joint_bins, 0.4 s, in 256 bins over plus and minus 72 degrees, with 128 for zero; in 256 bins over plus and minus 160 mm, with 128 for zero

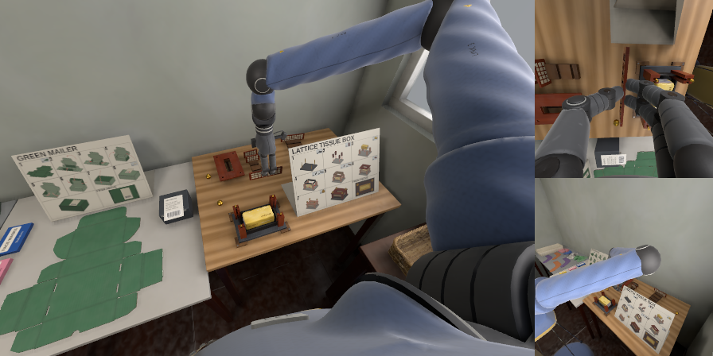R joints 108 40 -117 115 -72 9 -15, 674 -216 1003, -5 -1 -100, -100 5 5, 0, tips 0 -11 176, 15 11 177, -15 10 178. Torso joints 773. Base. Head -19 48. Camera 132 -32 1587, 63 -22 -75, -33 -94 0

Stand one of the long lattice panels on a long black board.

126 126 131 148 129 122 148 0 128 128 128 128 128 128 128 128 128 129 128 128 128 128 128
